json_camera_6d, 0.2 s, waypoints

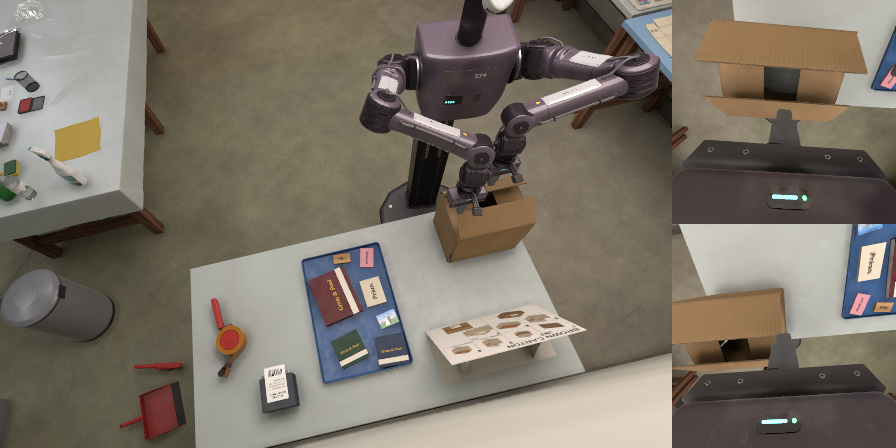R 409 -47 1244, 10 45 89, -98 22 1, 0. L 526 -143 1279, 10 45 89, -98 21 1, 0. Base. Camera 1492, -10 -45 -89
{"right": {"position": [0.409, -0.047, 1.244], "rotation": [0.189, 0.868, -0.460, -0.976, 0.216, 0.005], "gripper": 0.000}, "left": {"position": [0.526, -0.143, 1.279], "rotation": [0.182, 0.871, -0.457, -0.978, 0.209, 0.009], "gripper": 0.000}, "base": [0.000, 0.000, 0.000]}

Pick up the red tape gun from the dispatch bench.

{"right": {"position": [0.409, -0.047, 1.244], "rotation": [0.202, 0.865, -0.459, -0.973, 0.230, 0.006], "gripper": 0.000}, "left": {"position": [0.526, -0.143, 1.279], "rotation": [0.180, 0.870, -0.460, -0.978, 0.206, 0.007], "gripper": 0.000}, "base": [0.017, -0.043, -0.010]}
